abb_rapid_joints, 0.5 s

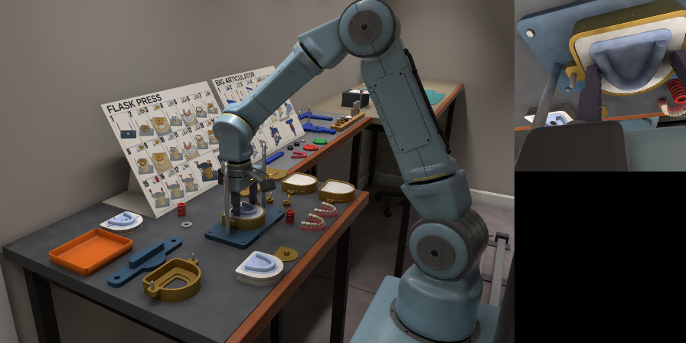R joints 11 22 19 114 -24 53 0, 497 32 52, -1 0 -100, 0 -100 0, 62. Torso joints 422. Camera 4 786 483, 47 -81 -35, -86 -51 0
MoveAbsJ [11.1,22.4,19.3,113.8,-24.2,53.3,-0.2], vmax, fine, tool0;
g_MoveTo 62.2;
Set_torso [422.1];

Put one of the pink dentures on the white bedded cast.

MoveAbsJ [11.0,21.6,19.4,113.4,-24.2,54.7,-0.7], vmax, fine, tool0;
